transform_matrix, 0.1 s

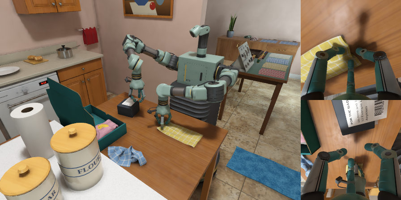R 478 -211 146, 0 0 -100, -86 51 0, 42, tips 0 -20 147, 41 23 147, -17 10 147. L 452 -31 16, 0 1 -100, 0 -100 -1, 33, tips 0 23 146, 22 -13 146, -22 -13 146. Base. Camera 1215 463 710, -69 -53 -50, -61 80 -1
right matrix: -0.505 -0.863 0.002 0.478 -0.863 0.505 0.000 -0.211 -0.001 -0.002 -1.000 0.146; gripper: 0.042; thumb: 0.000 -0.020 0.147; index: 0.041 0.023 0.147; middle: -0.017 0.010 0.147
left matrix: 1.000 -0.005 0.001 0.452 -0.005 -1.000 0.006 -0.031 0.001 -0.006 -1.000 0.016; gripper: 0.033; thumb: 0.000 0.023 0.146; index: 0.022 -0.013 0.146; middle: -0.022 -0.013 0.146
base: 0.000 0.000 0.000

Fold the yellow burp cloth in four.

right matrix: -0.503 -0.864 0.002 0.478 -0.864 0.503 0.000 -0.211 -0.002 -0.002 -1.000 0.146; middle: -0.017 0.010 0.146
left matrix: 1.000 -0.005 0.000 0.452 -0.005 -1.000 0.005 -0.031 0.000 -0.005 -1.000 0.014; gripper: 0.027; thumb: 0.000 0.019 0.146; index: 0.020 -0.011 0.146; middle: -0.019 -0.011 0.146
